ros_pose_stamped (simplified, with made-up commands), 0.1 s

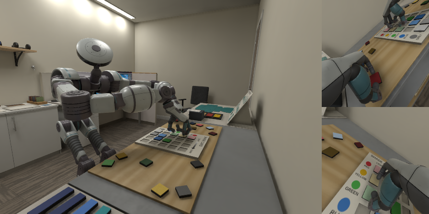R 835 73 35, -8 0 -100, 99 12 -8, 27, tips 25 25 134, 24 92 136, 8 54 93. L 673 362 24, 0 0 -100, -97 24 0, 18, tips 25 -30 134, 26 -84 136, 9 -54 80. Base. Camera 1229 -721 368, -54 82 -19, 83 55 3
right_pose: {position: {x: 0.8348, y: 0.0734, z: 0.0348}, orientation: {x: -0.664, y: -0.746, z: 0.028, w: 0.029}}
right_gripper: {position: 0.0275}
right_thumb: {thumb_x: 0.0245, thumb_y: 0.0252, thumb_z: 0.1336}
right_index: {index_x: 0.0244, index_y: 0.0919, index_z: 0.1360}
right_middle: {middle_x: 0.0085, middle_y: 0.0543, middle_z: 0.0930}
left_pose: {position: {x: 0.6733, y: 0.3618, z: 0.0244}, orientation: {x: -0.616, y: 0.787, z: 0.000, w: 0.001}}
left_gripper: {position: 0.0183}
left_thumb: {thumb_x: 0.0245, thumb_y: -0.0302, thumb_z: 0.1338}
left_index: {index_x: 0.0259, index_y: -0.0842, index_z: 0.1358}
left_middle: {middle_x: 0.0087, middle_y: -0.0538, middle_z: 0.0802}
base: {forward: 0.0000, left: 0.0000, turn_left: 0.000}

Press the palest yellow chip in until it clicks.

right_pose: {position: {x: 0.8290, y: 0.0497, z: 0.0498}, orientation: {x: -0.700, y: -0.713, z: 0.031, w: 0.029}}
right_thumb: {thumb_x: 0.0246, thumb_y: 0.0251, thumb_z: 0.1336}
right_index: {index_x: 0.0244, index_y: 0.0909, index_z: 0.1361}
right_middle: {middle_x: 0.0085, middle_y: 0.0543, middle_z: 0.0923}
left_pose: {position: {x: 0.6843, y: 0.3441, z: 0.0434}, orientation: {x: -0.627, y: 0.779, z: 0.000, w: 0.001}}
left_gripper: {position: 0.0037}
left_thumb: {thumb_x: 0.0247, thumb_y: -0.0361, thumb_z: 0.1317}
left_index: {index_x: 0.0265, index_y: -0.0784, index_z: 0.1339}
left_middle: {middle_x: 0.0087, middle_y: -0.0558, middle_z: 0.0786}
base: {forward: -0.0001, left: 0.0000, turn_left: -0.001}
